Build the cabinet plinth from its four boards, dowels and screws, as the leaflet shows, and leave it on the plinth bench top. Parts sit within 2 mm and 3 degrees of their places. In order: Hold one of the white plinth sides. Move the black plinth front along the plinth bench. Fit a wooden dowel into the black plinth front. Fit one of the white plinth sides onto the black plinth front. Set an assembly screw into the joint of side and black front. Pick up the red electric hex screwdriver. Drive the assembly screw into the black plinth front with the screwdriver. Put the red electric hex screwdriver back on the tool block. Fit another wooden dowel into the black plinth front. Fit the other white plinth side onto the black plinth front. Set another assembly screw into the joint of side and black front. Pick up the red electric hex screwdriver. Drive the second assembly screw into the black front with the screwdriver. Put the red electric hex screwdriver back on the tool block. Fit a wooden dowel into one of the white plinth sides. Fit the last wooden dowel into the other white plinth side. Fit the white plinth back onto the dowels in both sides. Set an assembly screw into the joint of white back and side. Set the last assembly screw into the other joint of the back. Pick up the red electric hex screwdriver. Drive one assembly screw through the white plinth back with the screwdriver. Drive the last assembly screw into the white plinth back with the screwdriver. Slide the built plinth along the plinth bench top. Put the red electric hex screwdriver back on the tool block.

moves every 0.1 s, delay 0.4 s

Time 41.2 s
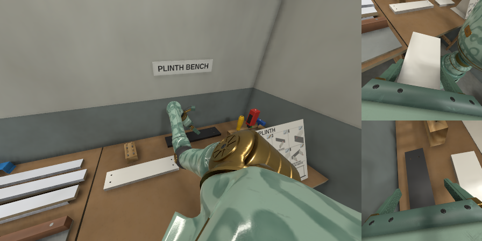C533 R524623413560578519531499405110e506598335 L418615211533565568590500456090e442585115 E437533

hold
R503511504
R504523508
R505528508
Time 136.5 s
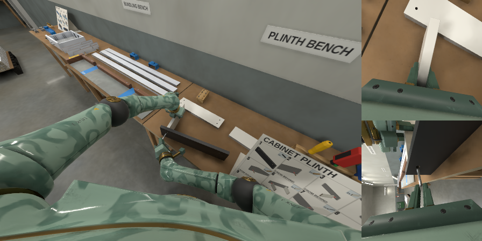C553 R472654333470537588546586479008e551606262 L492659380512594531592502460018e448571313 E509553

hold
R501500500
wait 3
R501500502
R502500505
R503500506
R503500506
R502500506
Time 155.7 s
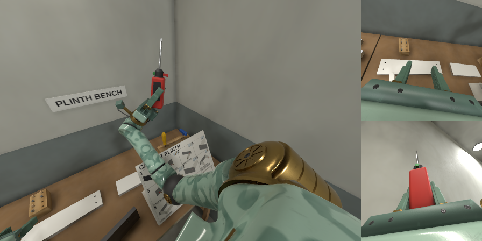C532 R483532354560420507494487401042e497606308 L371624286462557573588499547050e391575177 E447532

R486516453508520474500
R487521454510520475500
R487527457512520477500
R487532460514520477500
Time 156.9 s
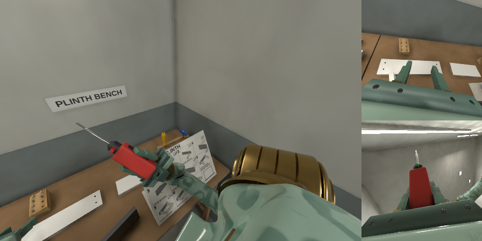C532 R466567299442428461441569459042e561618288 L371624286462557573588499547050e391575177 E447532

R496555488528507485500
R497556490529505485500e515488512
R498556492529504486500e511489514
R498556492530502486500e508489518
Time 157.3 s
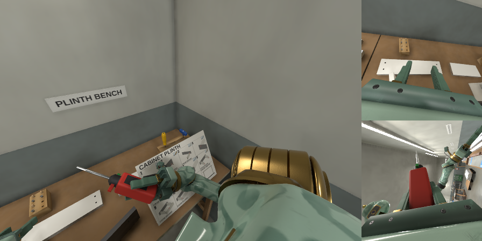C532 R464591293420464452458591501042e574612291 L371624286462557573588499547050e391575177 E447532

R499555492530500487500
R500554493529498487500
R501547494526497488500
R501537496522497491500
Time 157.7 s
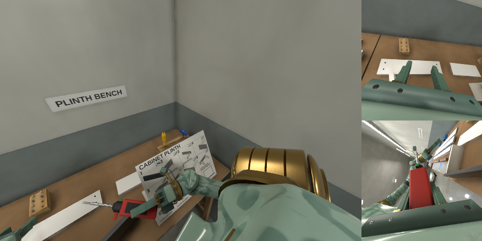C532 R462616289414504449479588543042e579607298 L371624286462557573588500547050e391575177 E447532

R501521498513499495500
hold
hold
R500499500
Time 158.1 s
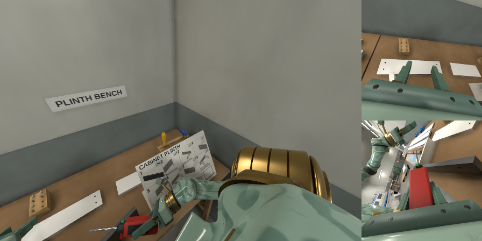C532 R463635286419535453489569571042e579605304 L371624286462557573588500547050e391575177 E447532

hold
B499504495
B496512485
B494521475
B492528466
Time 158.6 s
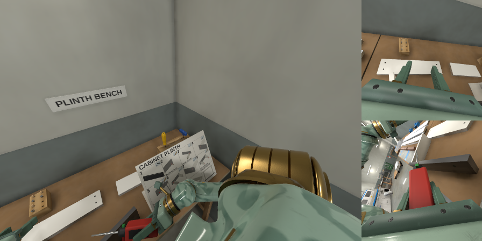C532 R463639286420541456491564576042e578605306 L371624286462557573588499547050e391575177 E447532

B490534459
B489539453
B489543449
B488544447
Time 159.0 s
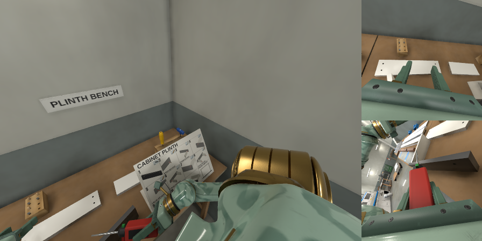C532 R462639286420540456491564576042e577605305 L371624286462557572588500547050e390575176 E447532

B488543448
B489540451
B490536456
B491530464
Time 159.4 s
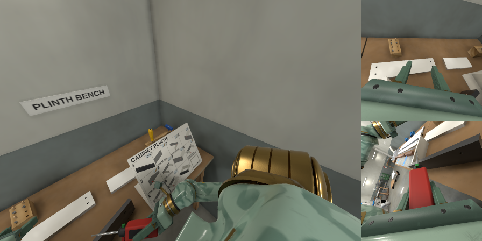C532 R462639286420540456491564576042e577605305 L371624286462557573588500547050e390575177 E447532

B493524472
B496516481
B498507491
B497504494
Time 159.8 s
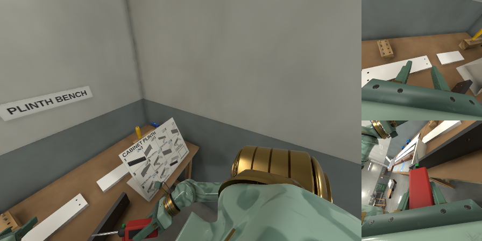C532 R463639286420541456491564576042e578605304 L371624287462557573588499547050e390575177 E447532

B493508488
B488514478
B483521469
B479527461
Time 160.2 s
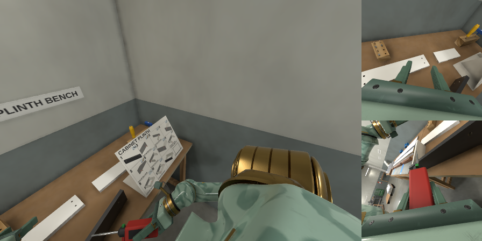C532 R463639286420541456491564576042e578605306 L371624287462557573588499547050e391575178 E447532

B476531455
B474533451
B473535448
B473535448
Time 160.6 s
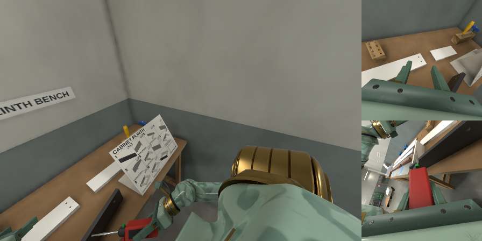C532 R463639286420540456491564576042e578605305 L371624286462557573588500547050e391575177 E447532

B474534450
B476531454
B479527461
B483522468
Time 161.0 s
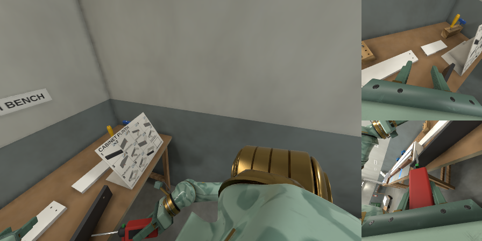C532 R462639286420540456491564576042e577605305 L371624286462557573588500547050e390575177 E447532

B488515477
B493508486
hold
hold
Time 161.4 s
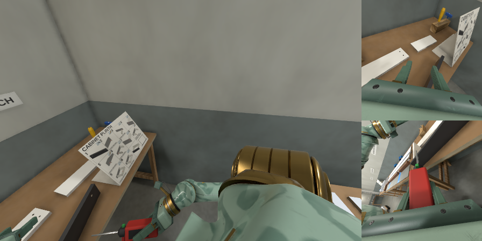C532 R462639286420541456491564576042e578605304 L371624287462557573588500547050e390575177 E447532

hold
hold
hold
hold
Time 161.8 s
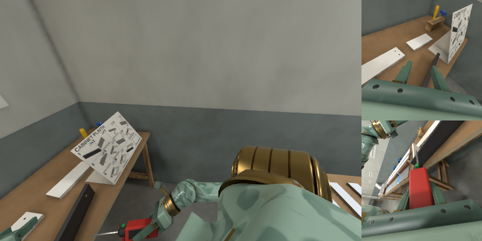C532 R462639286420540456491564576042e578605306 L371624286462557573588500547050e391575177 E447532

hold
E504501
E521506
E548514
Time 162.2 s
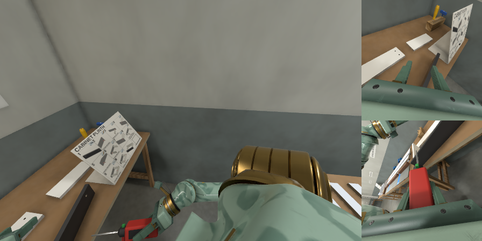C532 R463639286420541456491564576042e578605306 L371624286462557573588499547050e391575177 E447532

E581524
E611534
E634541
E649545
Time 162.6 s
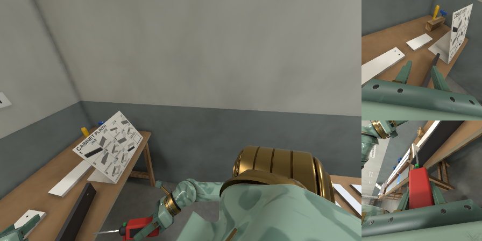C532 R464639287419541458492564576042e579604304 L372624290464557573590499545050e389575180 E448532

E653546
E648544
E633540
E609533
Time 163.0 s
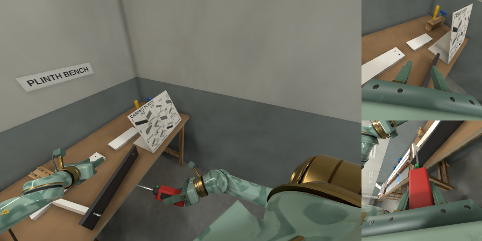C541 R497635299409541502530564570042e606601258 L418621345504557582600499496050e380572240 E477541

E577523
E544513
hold
hold
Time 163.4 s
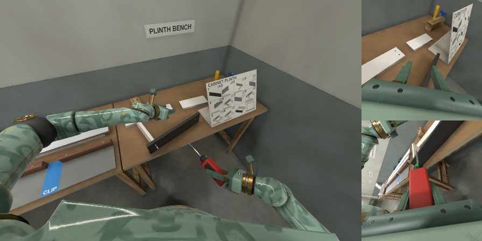C552 R538632290427541555566564539042e602598192 L501617373551557564578499438050e409568311 E513552

hold
hold
hold
hold
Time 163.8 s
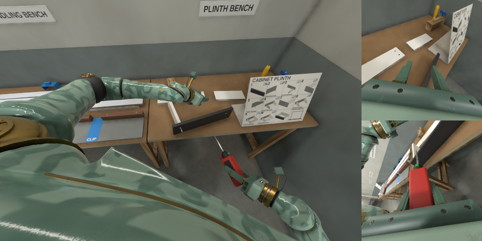C555 R549631282440541569572564525042e592596173 L530616371563557552564499423050e427567329 E525555

R487509504 L493504500495493501500
R474519509 L485509501489485502500
R465525512 L479512502485479503500
R460528513 L476514502483476504500
R457530514 L476515501482476504500
R458530514 L475515500481476505500
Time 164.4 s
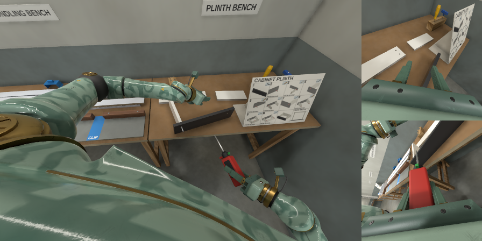C556 R545634283440540569572564525042e588600175 L529617371559561553569496428050e427568329 E525555

R463527512 L474515499480476505500
R470521509 L474515499480477505500
R483511505 L474515498479478506500
R495503501 L474515497478478506503
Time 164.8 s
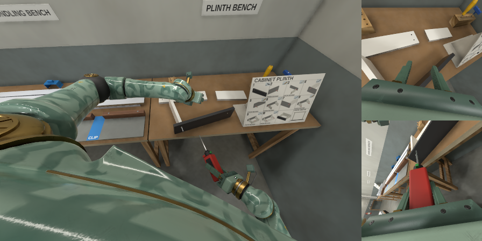C556 R530645288440540569572564525042e577607181 L520622372540575554588486454050e429568329 E525555

R500500499 L474515496478479506500
L474515496477480506500
L476513496479484505500
L480511496483487504500
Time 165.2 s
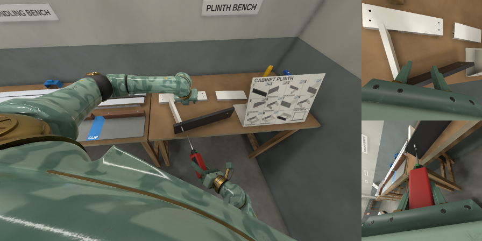C556 R518654292440540569573564525042e568611187 L508629371517591538599485493050e431567330 E525555

L489506497490493502500
L497501499496498501500
hold
hold
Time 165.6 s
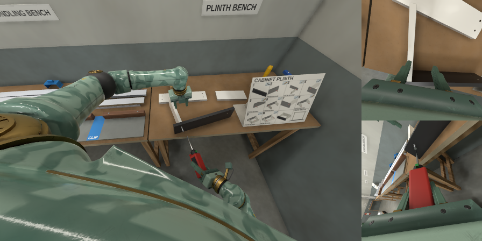C556 R518654292441541569573564525042e567611187 L496636369502600506596497528053e434566331 E525555

L493510500500499501500
L487519501500498501500
R500499500 L489524502500498501500
L494525501
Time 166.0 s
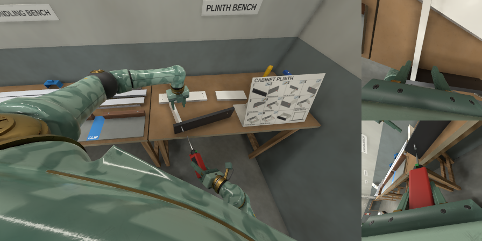C556 R518654292440540569573564525042e567611187 L494637368500600500595500532053e435566331 E525555

L498527500
L500527500
L500526500
L500524499
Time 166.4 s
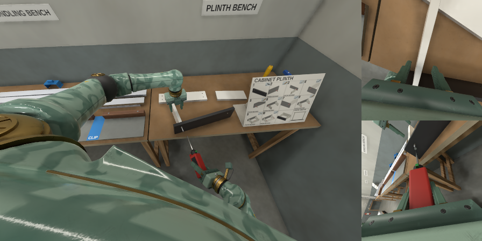C556 R518654292441541569573564525042e568611187 L491644369499600499594501534053e435569330 E525555

L500515499
hold
hold
L500499500500500500460
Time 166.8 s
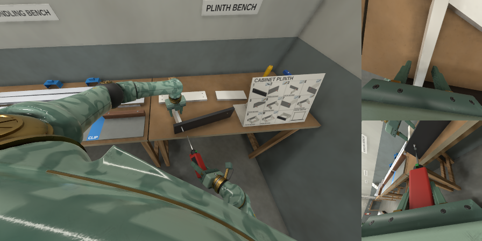C556 R518654292441541569573564525042e567611187 L490657369498600499594502534053e440576327 E525555

L500499500500500500460
L500499500500500500460
L500499500500500500482
hold
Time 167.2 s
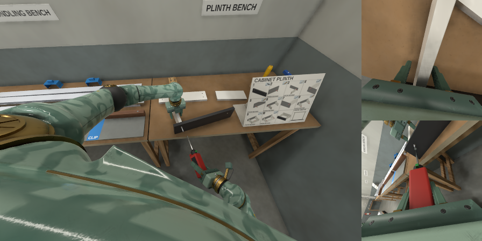C556 R518654292440540569573564525042e568611187 L490660369498600499594502534053e440576327 E525555

hold
R497500503
R495500507
R494500509500499500500
R494500509
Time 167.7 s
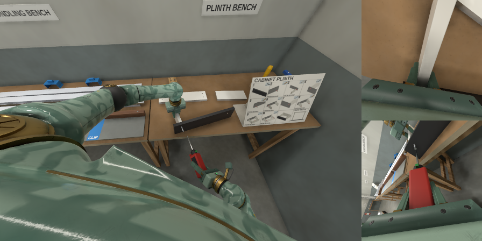C556 R518654292440541569573564525042e567611187 L490660369498600499594502534018e440576327 E525555

R494500509
R494500508
R497500504
R499499501
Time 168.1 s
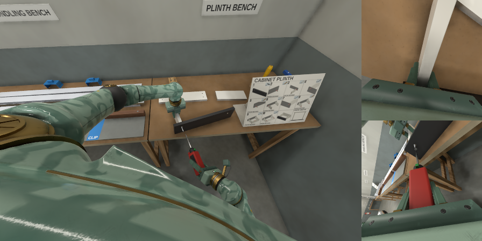C556 R516655295440541569572564525042e566612190 L490660369498600499594502534018e440576327 E525555

hold
hold
R500499501
R499499502
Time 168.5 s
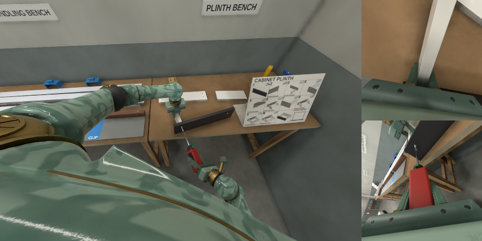C556 R514655298440541569572564525042e564613193 L490660369498600499594502534018e440576327 E525555

R499499502
R499499502
R499499502
R499499502
R499499502
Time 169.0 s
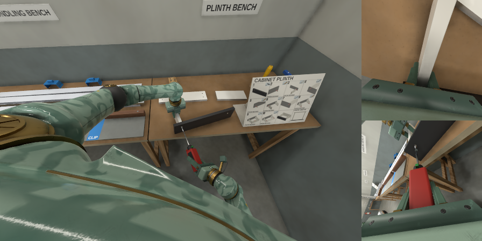C556 R513655299440541569572564525042e564613194 L490660369498600499594502534018e440576327 E525555

hold
R500499501
R500499502
R499499502
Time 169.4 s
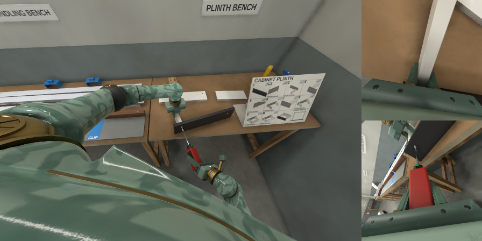C556 R513655300440541569572564525042e564614195 L490660369498600499594502534018e440576327 E525555

R499499503
R498499503
R498499503
R498499504
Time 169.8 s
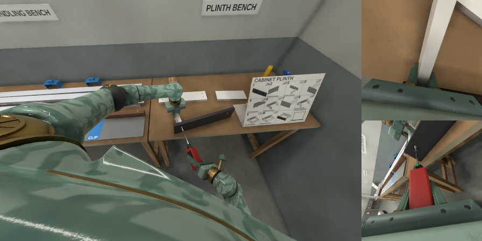C556 R513655301440540569572564526042e563614196 L489660369498600499594502534018e440576327 E525555

R499499503500499500500
R499499503
R499499504
R498499505
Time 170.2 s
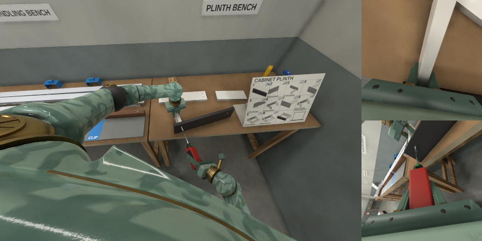C556 R512655301440540569572564526042e563614196 L489660369498600499594502534018e440576327 E525555

hold
R498498505
hold
hold
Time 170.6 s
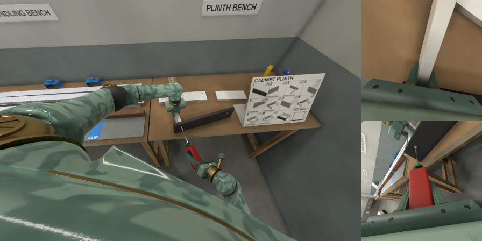C556 R512656302439541568572564526042e563614197 L489660369498600499594502534018e440576327 E525555

R498499504
R498500504
hold
hold
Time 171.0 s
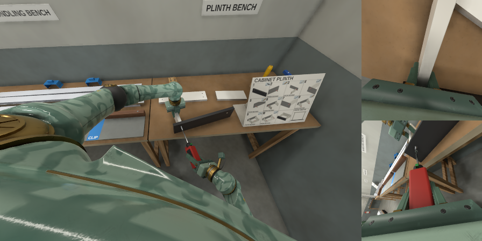C556 R512655303439540568572563527042e563614198 L489660370498600499594502534018e441576327 E525555

R499499503
R499499503
hold
R498500503
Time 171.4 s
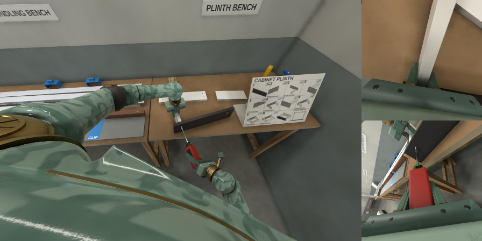C556 R512655303440540569573563527042e563614198 L489660369497600499594503534018e441576327 E525555

hold
R499499503
R499499503
hold
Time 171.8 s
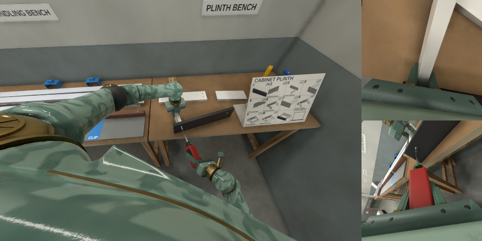C556 R512655303440540569573563527042e563614198 L489660369497600499594503534018e441576327 E525555

R498500503
hold
hold
hold
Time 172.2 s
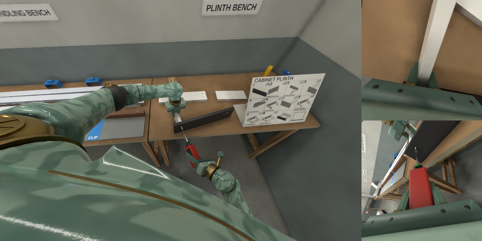C556 R512655304440541569573563527042e563614199 L489660369497600499594503534018e441576327 E525555

hold
hold
hold
R499499502
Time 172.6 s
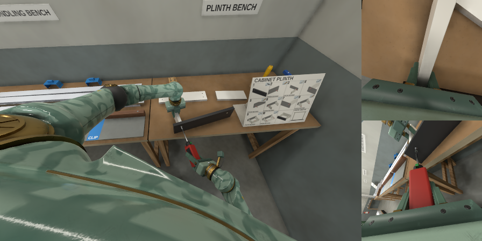C556 R512655304440540569573563527042e563614199 L489660369497600499594503534018e441576327 E525555

hold
R498499502
R498500502
R498500503
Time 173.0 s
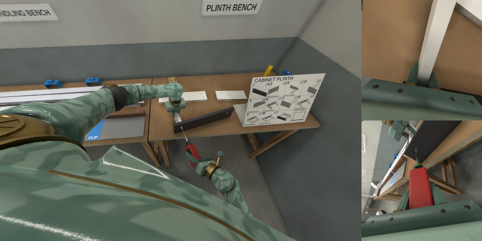C556 R512655304440540569573563527042e563614199 L489660369497600499594503534018e441576327 E525555

hold
R498499503
R498499503
R498499503
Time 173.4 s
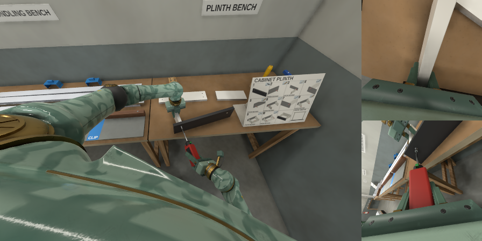C556 R512655305440540569573563527042e562614199 L489660369497600499594503534018e441576327 E525555

R498499504
hold
R498499504
hold
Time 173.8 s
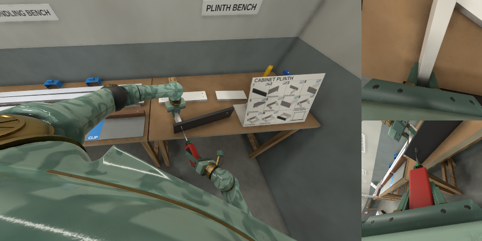C556 R511655305440541569573562527042e562614200 L489660369497600499594504534018e441576327 E525555

R498499504
R497499504
hold
R498499504
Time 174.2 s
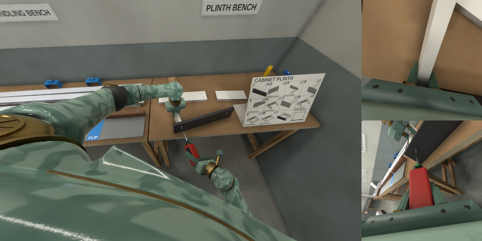C556 R511655305440541569573562527042e562614200 L489660369497600499594504534018e441576327 E525555

R498500505
hold
R497499505
hold
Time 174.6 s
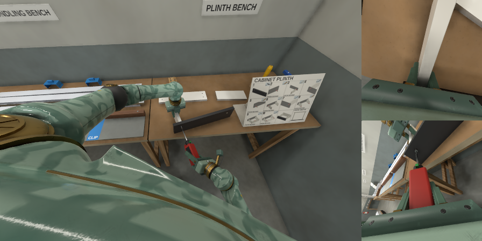C556 R511655306440541569573562527042e562614200 L489660370496600499594504534018e441576327 E525555

R497499505
hold
R498499505
R498499505
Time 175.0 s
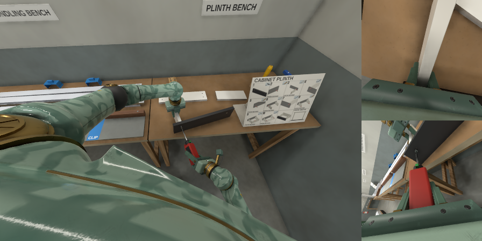C556 R511655306440541569573562527042e562614201 L489660370496600499594504534018e441576327 E525555

R497499506
hold
R497499506
hold
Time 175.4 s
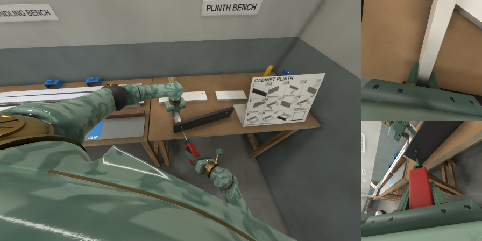C556 R511655307440541569573562528042e562615201 L489660370496600499594504534018e441576327 E525555

R497499506
hold
R497499506
R497499506
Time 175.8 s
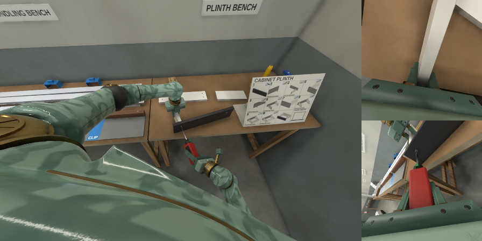C556 R511655307440541569574562528042e562615202 L489660370496600499594504534018e441576327 E525555

R497499506
R497499506
R497499506
R497499507
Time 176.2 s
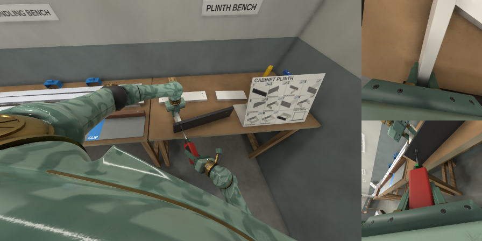C556 R511655308440541569574562528042e562615202 L489660370496600499594504534018e441576327 E525555

hold
hold
hold
hold
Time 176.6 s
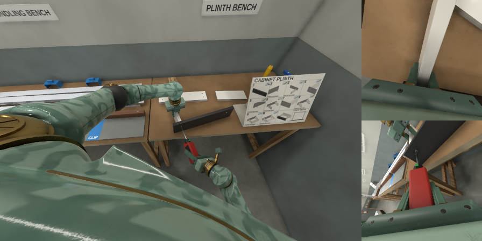C556 R510655308440541569574562528042e562615203 L488660370496600499594504535018e441576327 E525555

hold
hold
hold
R497499505
